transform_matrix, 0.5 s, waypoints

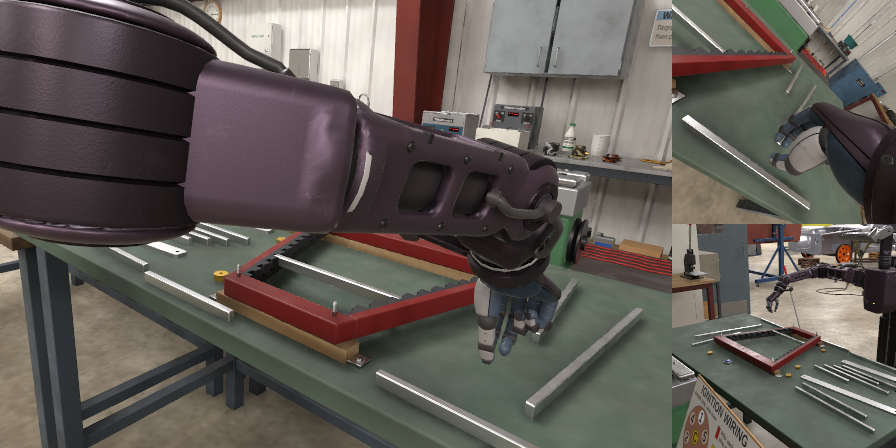R 492 -456 101, 0 0 -100, 98 21 0, 15, tips 13 26 104, 20 53 105, 5 53 105, -9 34 55, -18 33 50. Base. Camera 95 -673 335, 61 74 -27, 78 -62 7
matrix: -0.214 0.977 0.004 0.492 0.977 0.214 0.005 -0.456 0.004 0.005 -1.000 0.101; gripper: 0.015; thumb: 0.013 0.026 0.104; index: 0.020 0.053 0.105; middle: 0.005 0.053 0.105; ring: -0.009 0.034 0.055; little: -0.018 0.033 0.050
base: 0.000 0.000 0.000

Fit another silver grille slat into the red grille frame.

matrix: -0.214 0.977 0.003 0.490 0.977 0.214 -0.001 -0.469 -0.002 0.003 -1.000 0.052; gripper: 0.014; thumb: 0.013 0.027 0.104; middle: 0.005 0.054 0.106; little: -0.017 0.033 0.049
